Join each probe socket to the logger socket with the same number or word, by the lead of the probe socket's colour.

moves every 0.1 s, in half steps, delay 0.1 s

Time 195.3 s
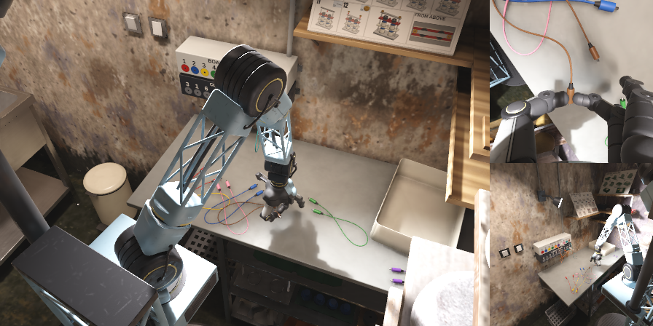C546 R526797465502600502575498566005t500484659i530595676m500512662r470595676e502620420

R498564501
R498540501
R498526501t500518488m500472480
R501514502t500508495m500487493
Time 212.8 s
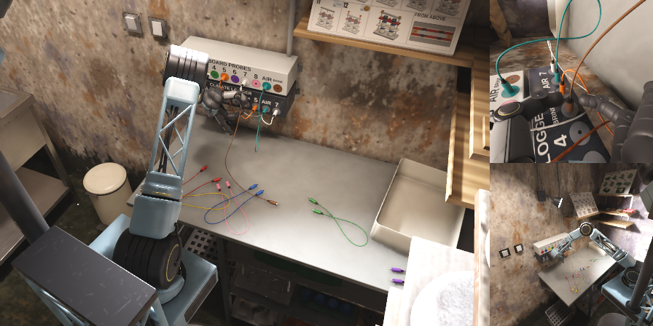C546 R498754566593538500463592515025t500475658i530625657m500523660r470624657e459652482

R466490479
R450476455e488464479
R450460432e490444463
R454434419e487426445
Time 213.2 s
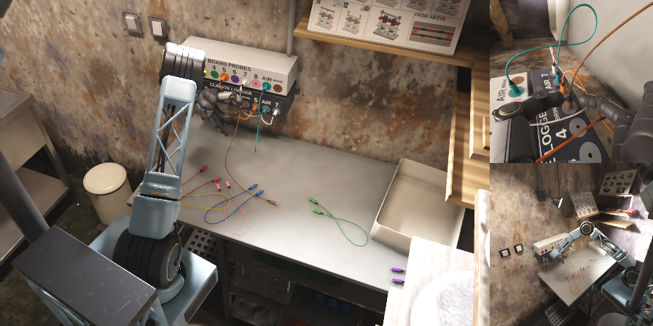C546 R492752562593537501463592515024t500475658i530625657m500523660r470624657e457648480

R459412417e486416430
R464402418e485412422
R467404416e483416419
R462416403e481420413
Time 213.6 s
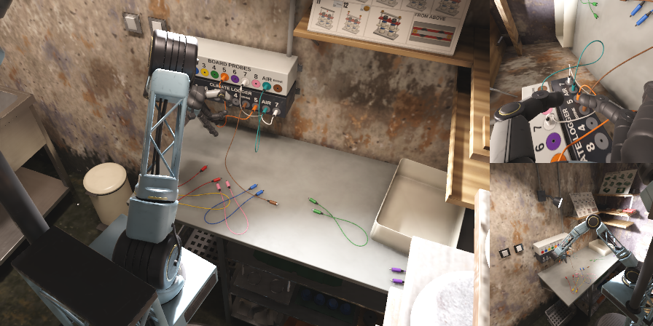C546 R483735545593537501463592515024t500475658i530625657m500523660r470624657e454631466

R462438390501506502500e482428415
R495484388503522514500
R537532396505542528500
R564564406507552536500
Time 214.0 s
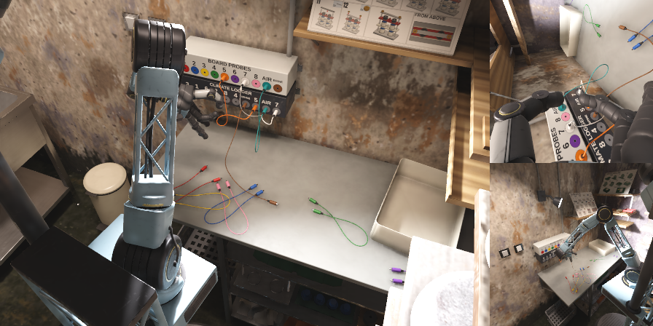C546 R477723523591541497460590518024t500475658i530625657m500523660r470625657e452616449

R569568407512554536500
R566568406516554535500
R570570409519556533500e564492460
R574572413523556532500e567492457
